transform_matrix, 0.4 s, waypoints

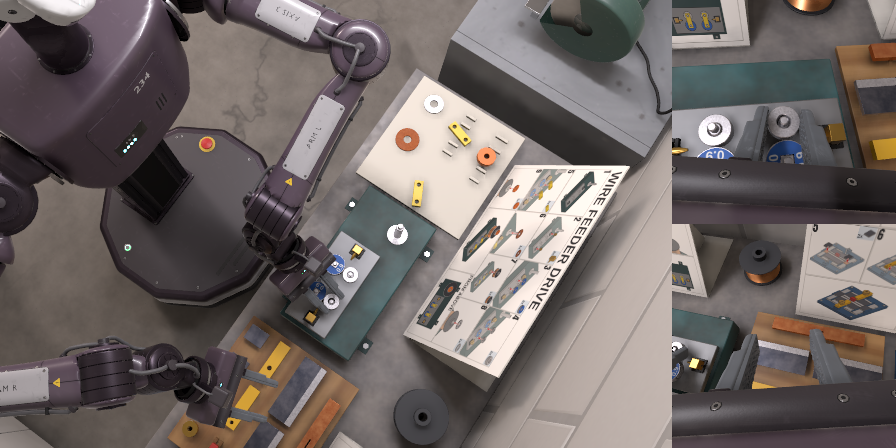R 543 -251 218, 69 21 -70, 30 -95 0, 47. L 529 -44 81, 71 -12 -70, -17 -99 0, 28. Base. Camera 633 -167 1401, -13 18 -97, 82 57 0
right matrix: 0.664 0.297 0.686 0.543 0.209 -0.955 0.211 -0.251 0.718 0.003 -0.696 0.218; gripper: 0.047
left matrix: 0.687 -0.169 0.707 0.529 -0.116 -0.986 -0.122 -0.044 0.717 0.002 -0.697 0.081; gripper: 0.028
base: 0.000 0.000 0.000

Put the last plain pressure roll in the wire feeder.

right matrix: 0.664 0.297 0.687 0.543 0.210 -0.955 0.211 -0.251 0.718 0.004 -0.696 0.218
left matrix: 0.687 -0.168 0.707 0.529 -0.115 -0.986 -0.123 -0.044 0.718 0.004 -0.696 0.073; gripper: 0.017
base: 0.000 0.000 0.001
